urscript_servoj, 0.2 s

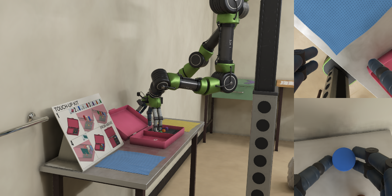R joints 12 30 32 53 -46 35, 712 -303 897, 58 -20 -79, -11 -98 16, 26, tips 0 -23 146, 12 22 147, -12 20 147. L joints 45 -7 107 41 -101 92, 362 404 1008, 0 0 -100, 64 -77 0, 76, tips 0 47 146, 12 -46 147, -12 -46 147. Torso joints 844. Base. Camera -153 1942 1418, 33 -93 -17, -94 -34 2
servoj([0.2138, 0.5253, 0.5540, 0.9216, -0.8096, 0.6152]) # right
rq_move(202) # right
set_thumb([0.000, -0.023, 0.146]) # right
set_index([0.012, 0.022, 0.147]) # right
set_middle([-0.012, 0.020, 0.147]) # right
servoj([0.7940, -0.1287, 1.8734, 0.7133, -1.7649, 1.6065]) # left
rq_move(101) # left
set_thumb([0.000, 0.047, 0.146]) # left
set_index([0.012, -0.046, 0.147]) # left
set_middle([-0.012, -0.046, 0.147]) # left
set_torso([0.844])
set_base([0.000, 0.000, 0.0000])

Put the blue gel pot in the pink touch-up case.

servoj([0.2138, 0.5257, 0.5530, 0.9223, -0.8092, 0.6145]) # right
rq_move(236) # right
set_thumb([0.000, -0.008, 0.141]) # right
set_index([0.012, 0.011, 0.144]) # right
set_middle([-0.012, 0.011, 0.144]) # right
rq_move(100) # left
set_thumb([0.000, 0.048, 0.146]) # left
